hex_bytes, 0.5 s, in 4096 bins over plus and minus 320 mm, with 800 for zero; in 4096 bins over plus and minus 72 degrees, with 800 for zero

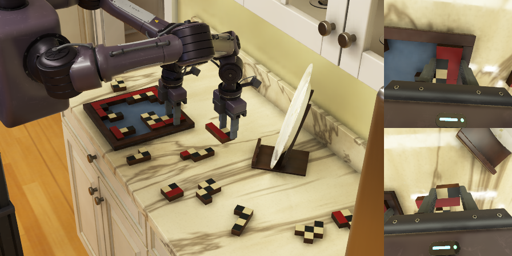R 112 1018 1517, 0 100 0, 52 0 -86, 46. L -60 1061 1657, -1 100 0, 48 0 -88, 46. Base. Camera 1096, 0 55 83, 100 0 0

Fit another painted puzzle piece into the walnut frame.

800800800800800800AC180080180B80080080071A800800800
